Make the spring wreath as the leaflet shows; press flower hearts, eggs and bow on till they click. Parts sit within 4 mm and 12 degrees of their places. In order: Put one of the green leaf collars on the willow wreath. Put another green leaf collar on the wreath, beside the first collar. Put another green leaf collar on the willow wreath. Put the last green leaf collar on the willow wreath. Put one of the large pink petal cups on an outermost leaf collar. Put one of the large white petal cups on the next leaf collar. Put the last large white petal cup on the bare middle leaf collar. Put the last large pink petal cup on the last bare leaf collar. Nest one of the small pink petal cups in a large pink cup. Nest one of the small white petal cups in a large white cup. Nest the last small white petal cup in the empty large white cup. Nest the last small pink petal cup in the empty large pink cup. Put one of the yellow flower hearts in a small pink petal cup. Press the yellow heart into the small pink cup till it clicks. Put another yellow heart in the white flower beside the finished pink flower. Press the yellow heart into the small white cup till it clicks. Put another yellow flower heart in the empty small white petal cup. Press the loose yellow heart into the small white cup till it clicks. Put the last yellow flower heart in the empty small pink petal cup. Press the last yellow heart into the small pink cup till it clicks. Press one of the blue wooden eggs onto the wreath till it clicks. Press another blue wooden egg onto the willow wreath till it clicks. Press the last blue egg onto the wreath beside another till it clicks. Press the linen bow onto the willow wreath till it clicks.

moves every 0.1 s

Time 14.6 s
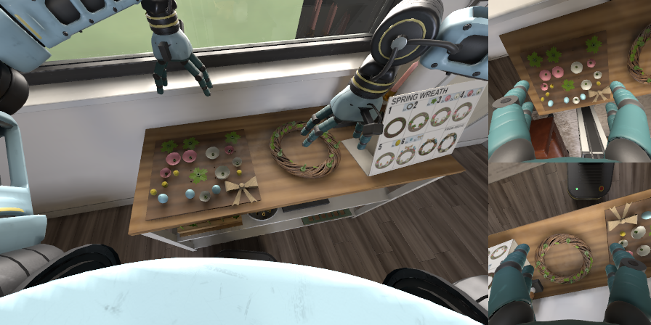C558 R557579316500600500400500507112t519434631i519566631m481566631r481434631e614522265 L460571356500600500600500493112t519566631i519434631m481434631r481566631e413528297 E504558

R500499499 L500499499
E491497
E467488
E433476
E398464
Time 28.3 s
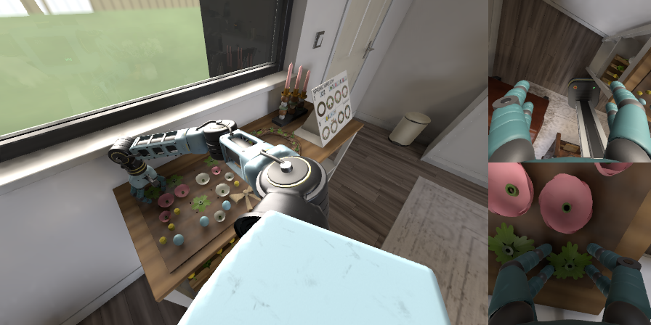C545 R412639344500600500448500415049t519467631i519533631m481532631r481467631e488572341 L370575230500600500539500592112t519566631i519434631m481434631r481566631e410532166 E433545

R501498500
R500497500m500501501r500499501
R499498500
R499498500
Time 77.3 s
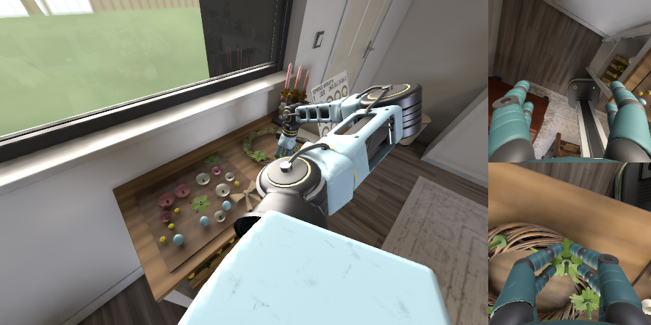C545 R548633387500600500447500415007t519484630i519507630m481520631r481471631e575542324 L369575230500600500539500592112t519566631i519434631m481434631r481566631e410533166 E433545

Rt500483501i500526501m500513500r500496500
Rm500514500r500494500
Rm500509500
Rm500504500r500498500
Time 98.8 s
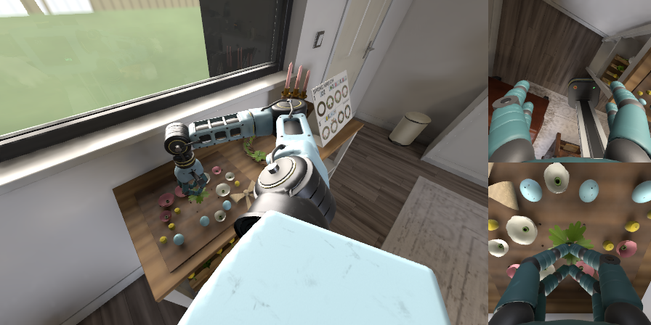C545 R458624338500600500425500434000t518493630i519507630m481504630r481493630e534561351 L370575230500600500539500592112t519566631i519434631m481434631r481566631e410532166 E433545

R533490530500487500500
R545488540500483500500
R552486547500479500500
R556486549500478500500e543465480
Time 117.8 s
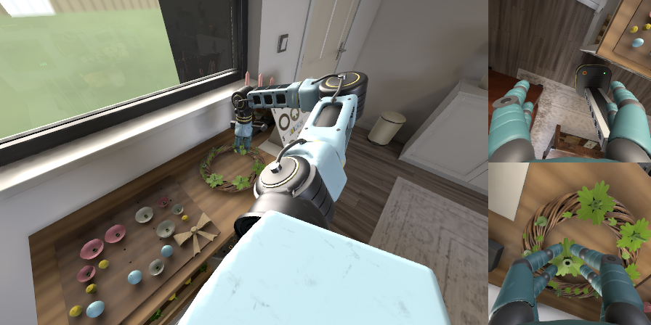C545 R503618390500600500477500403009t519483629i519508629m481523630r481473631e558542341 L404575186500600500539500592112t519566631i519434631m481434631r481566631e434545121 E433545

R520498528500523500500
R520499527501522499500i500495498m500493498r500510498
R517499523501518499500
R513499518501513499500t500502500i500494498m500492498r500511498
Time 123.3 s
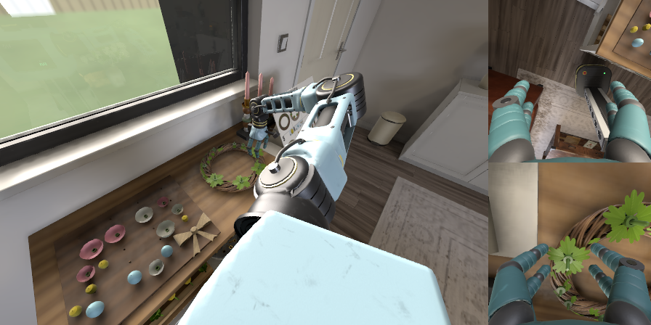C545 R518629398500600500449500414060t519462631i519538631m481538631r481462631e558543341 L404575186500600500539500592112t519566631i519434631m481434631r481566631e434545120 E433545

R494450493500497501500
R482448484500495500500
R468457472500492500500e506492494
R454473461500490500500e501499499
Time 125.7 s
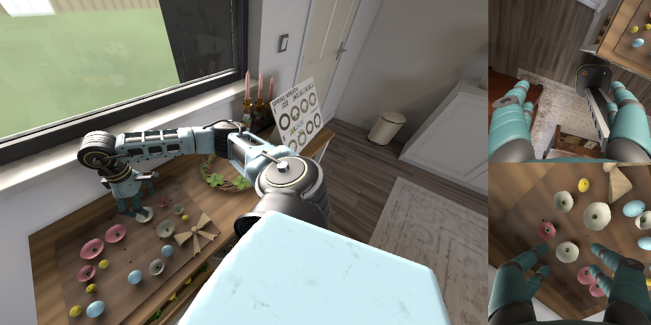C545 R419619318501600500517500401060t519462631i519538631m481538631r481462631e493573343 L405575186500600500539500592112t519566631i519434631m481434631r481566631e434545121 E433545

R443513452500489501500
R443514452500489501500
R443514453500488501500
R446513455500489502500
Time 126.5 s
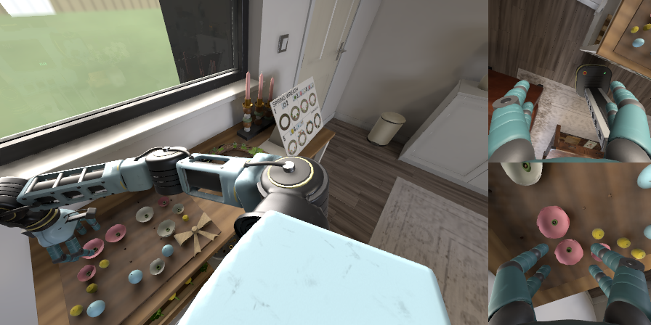C545 R388626292501600500536500407060t519462631i519538631m481538631r481462631e462572313 L405575186500600500539500592112t519566631i519434631m481434631r481566631e435545121 E433545

hold
hold
hold
R501500501
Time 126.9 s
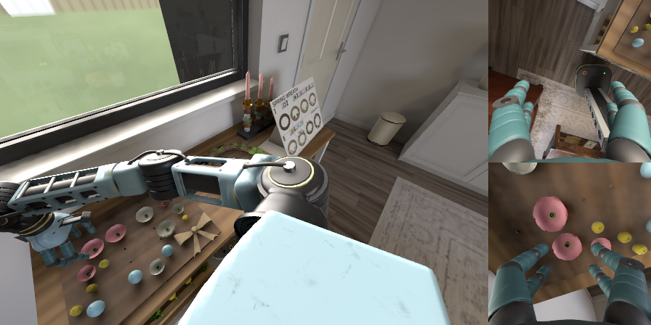C545 R386627291500600501536500407060t519462631i519538631m481538631r481462631e460571309 L405575186500600500539500592112t519566631i519434631m481434631r481566631e434545121 E433545

hold
R501501501
R501507503
R502515505
R502522505
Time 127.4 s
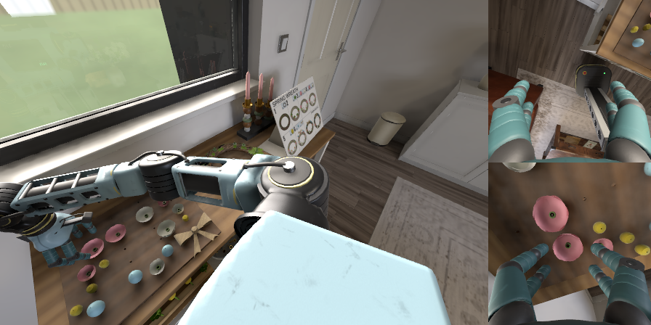C545 R385628291500600501536500407060t519462631i519538631m481538631r481462631e460572309 L405575186500600500539500592112t519566631i519434631m481434631r481566631e434545121 E433545

R503525504
R502522502
R502517502
R501510501500501501500
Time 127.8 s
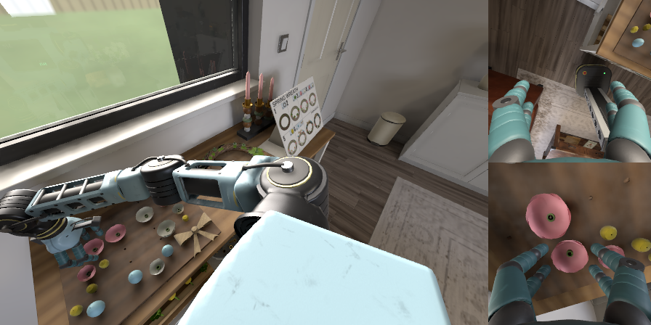C545 R386636292500600500536500407060t519462631i519538631m481538631r481462631e460574308 L405575186500600500539500592112t519566631i519434631m481434631r481566631e435545121 E433545

hold
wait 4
R502499501
hold
R502499502
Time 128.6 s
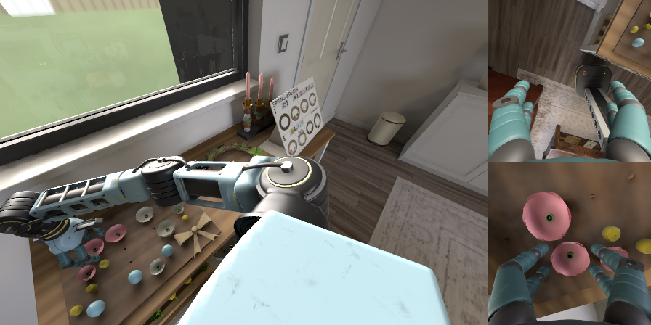C545 R386637293500600501535501406060t519462631i519538631m481538631r481462631e461575308 L405575186500600500539500592112t519566631i519434631m481434631r481566631e434545121 E433545

hold
R502499501
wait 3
Rt500505500i500495500m500495500r500505500
hold
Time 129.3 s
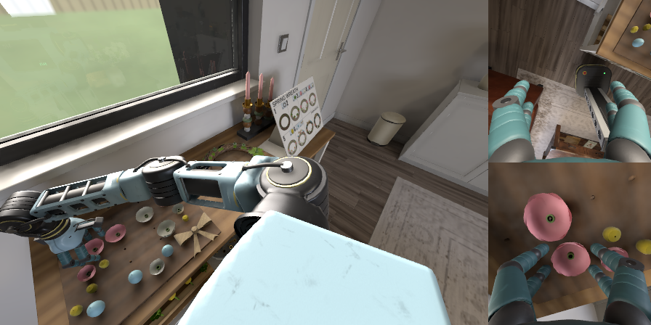C545 R386637293500600501535501406056t519464631i519537631m481537631r481463631e461575308 L405575186500600500539500592112t519566631i519434631m481434631r481566631e434545121 E433545

Rt500505500i500495500m500495500r500505500
Rt500505500i500495500m500495500r500505500
Rt500505500i500495500m500495500r500505500
Rt500506500i500495500m500495500r500505500
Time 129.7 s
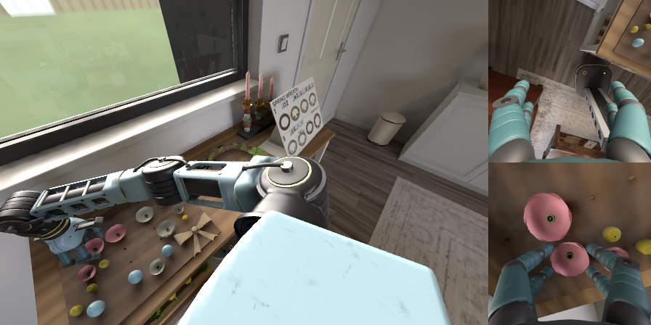C545 R386637293500600501535501406045t519470632i519531631m481531631r481469631e461575308 L405575186500600500539500592112t519566631i519434631m481434631r481566631e434545121 E433545

Rt500506500i500495500m500495500r500505500
Rt500500499i500495500m500500499r500506500
Ri500495500m500501500r500506500
Rt500503499i500498499m500498499r500502499
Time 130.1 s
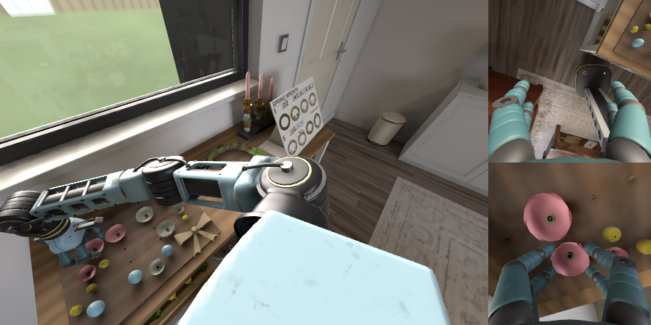C545 R386637293500600501535501406041t519471631i519528632m481532631r481473632e461575308 L405575186500600500539500592112t519566631i519434631m481434631r481566631e434545121 E433545

Rt500507499i500494498m500491499r500506498
Rt500510499i500488497m500486498r500512497
Rt500510498i500485496m500484497r500514496
Rm500486497
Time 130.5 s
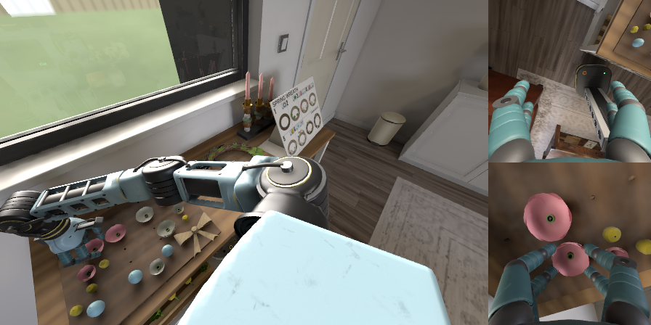C545 R386637293500600501535501406037t519474631i519527631m481529631r481475631e461575308 L405575186500600500539500592112t519566631i519434631m481434631r481566631e434545121 E433545

R502496500
R502490500
R502480501
R501468501
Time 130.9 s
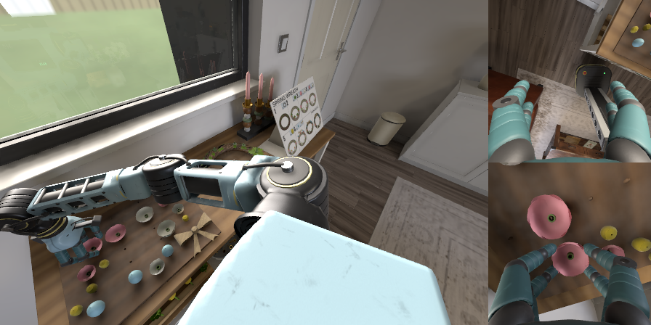C545 R386634293500600501535501406036t519474631i519527631m481529631r481475631e461574309 L405575186500600500539500592112t519566631i519434631m481434631r481566631e435545121 E433545

R501463501
R501465500
R502474500
hold
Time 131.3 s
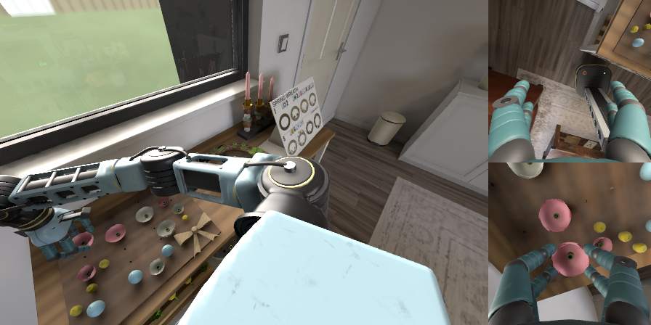C545 R386624293500600501535501406036t519474631i519527631m481529631r481475631e460570311 L405575186500600500539500592112t519566631i519434631m481434631r481566631e434545121 E433545

hold
hold
hold
hold
R509496507500502500500
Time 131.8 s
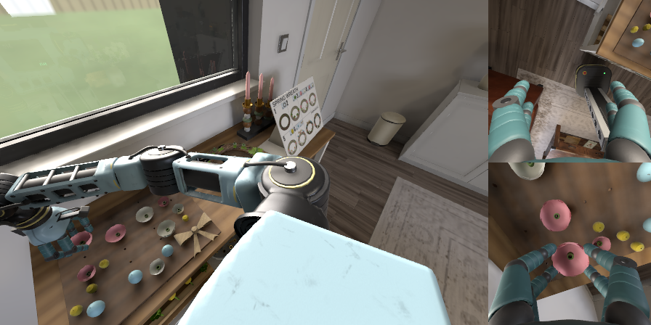C545 R386623293500600501535501406036t519474631i519527631m481529631r481475631e460569311 L405575186500600500539500592112t519566631i519434631m481434631r481566631e435545121 E433545

R518494514500504500500
R532490526499508500500
R543487535499511500500
R551486542499514499500
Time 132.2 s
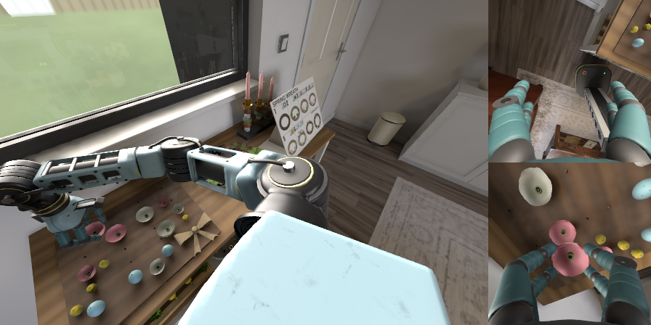C545 R395620300499600500527500404036t519474631i519527631m481529631r481475631e467571322 L405575186500600500539500592112t519566631i519434631m481434631r481566631e435545121 E433545

R554486545500515499500
R556489546500515499500
R556493546500515499500
R557496547499515499500
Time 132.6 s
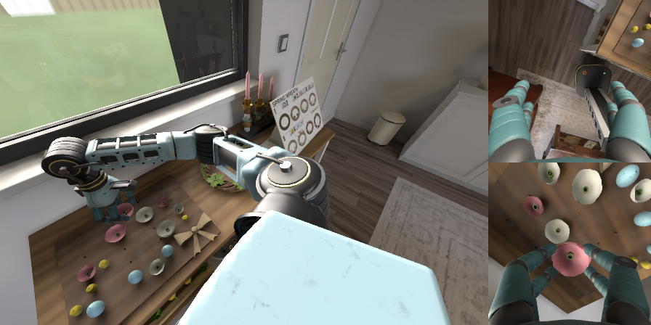C545 R412616314499600501511501401036t519474631i519527631m481529631r481475631e482572337 L405575186500600500539500592112t519566631i519434631m481434631r481566631e434545121 E433545

R557498547499515499500
R557500547499515498500
R557500547500515498500
R557500546500515498500
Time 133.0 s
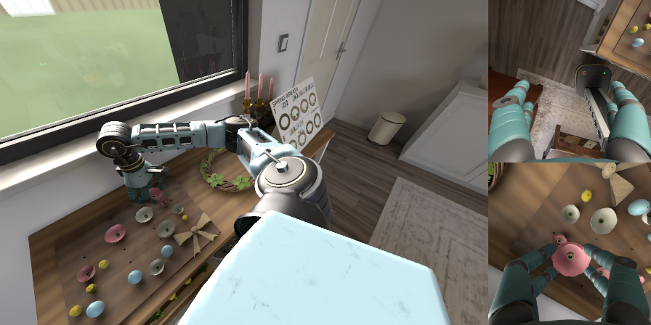C545 R429616329499600500495500400036t519474631i519527631m481529631r481475631e500571347 L405575186500600500539500592112t519566631i519434631m481434631r481566631e434545120 E433545

R557499546500515499500
R557500546500515499500
R557500546500515499500
R556500547500515499500
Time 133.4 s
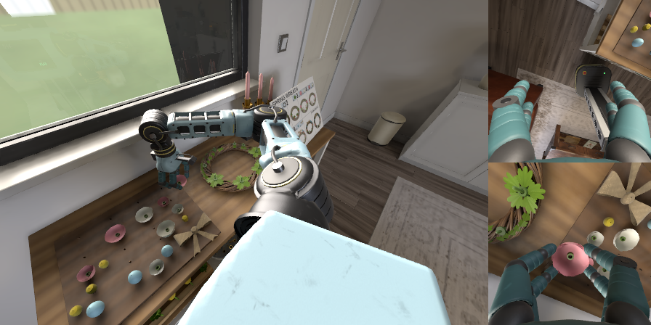C545 R446616343499600500478500402036t519474631i519527631m481529631r481475631e520566351 L405575186500600500539500592112t519566631i519434631m481434631r481566631e434545120 E433545

R555499545500515499500
R550499541500513499500
R544499535500511500500t500509498m500486497r500511498
R534499527500508500500
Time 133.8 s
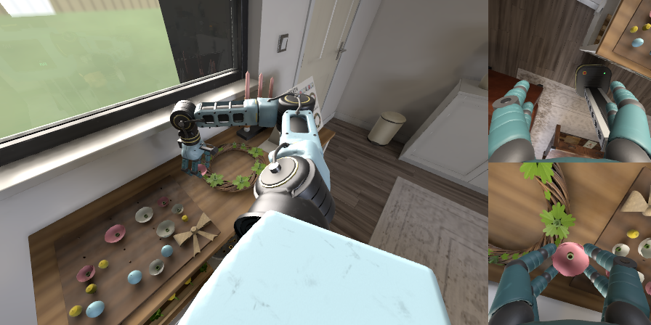C545 R461616356500600500465500406036t519474631i519527631m481529631r481475631e536558351 L404575186500600500539500592112t519566631i519434631m481434631r481566631e434545120 E433545

R525499520
R515499511
hold
R503499501500500499500
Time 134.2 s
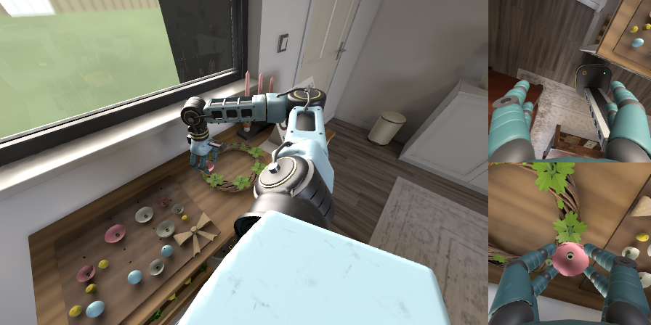C545 R466616360499600500462500407036t519474631i519526631m481529631r481475631e542554349 L404575186500600500539500592112t519566631i519434631m481434631r481566631e434545121 E433545

hold
hold
hold
R509502496
R518505493
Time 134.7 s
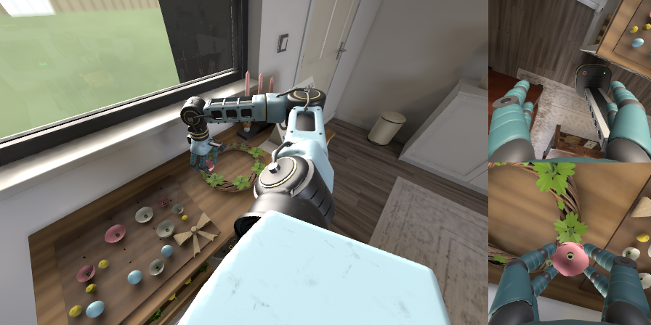C545 R467616360500600500462500407036t519474631i519526631m481529631r481475631e542554349 L404575186500600500539500592112t519566631i519434631m481434631r481566631e434545120 E433545

R522508492
R520511492
R513512494
R507511497i501487497m501486496r501512497
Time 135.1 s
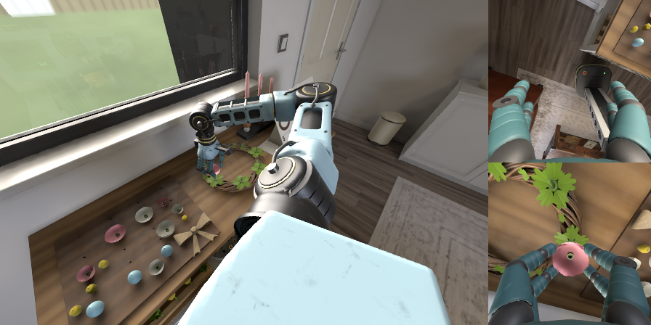C545 R472619358500600500462500407036t519474631i519526631m481529631r481475631e547550347 L404575186500600500539500592112t519566631i519434631m481434631r481566631e434545121 E433545

R503510499
R502509499
R501507499
hold
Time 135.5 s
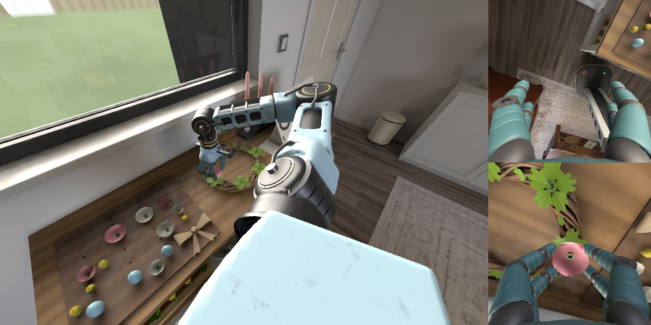C545 R473623358500600500462500407036t519474631i519526631m481529631r481475631e547550347 L404575186500600500539500592112t519566631i519434631m481434631r481566631e434545121 E433545

hold
hold
hold
R501505500
R501511500
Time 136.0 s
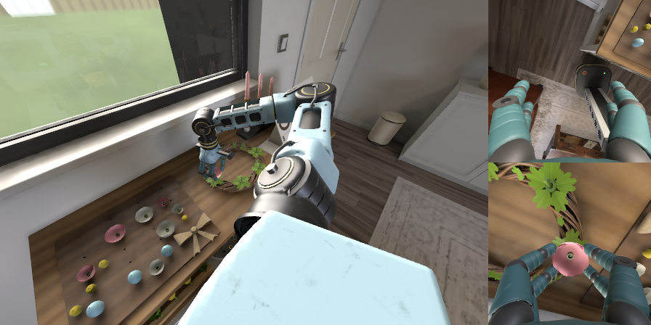C545 R473624358500600500462500407036t519474631i519526631m481529631r481475631e547550348 L404575186500600500539500592112t519566631i519434631m481434631r481566631e434545121 E433545

R501514500t499509497i501488497m501487496r501512497
R501513500i501488497m501487496r501512497
R501509500i501488497m501486496r501512497
Ri501487498m501486497r501511497
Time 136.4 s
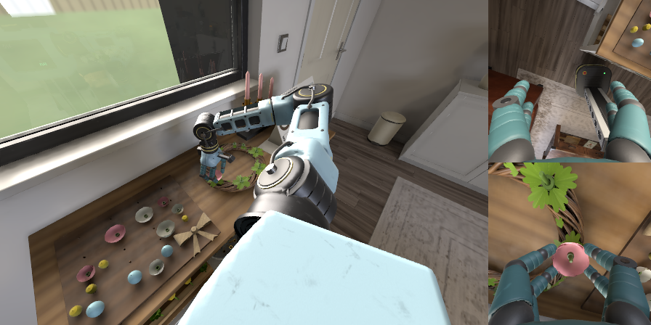C545 R473628358500600500462500407036t519474630i519527631m481529630r481475631e546551348 L404575186500600500539500592112t519566631i519434631m481434631r481566631e434545121 E433545

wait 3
Rt500507499i501490498m501489498r501508499
Rt500502499i500497499m500496499r500503499
Rt500499500i500501500m500501500r500499500
Rt500497500i500503500m500503500r500497500
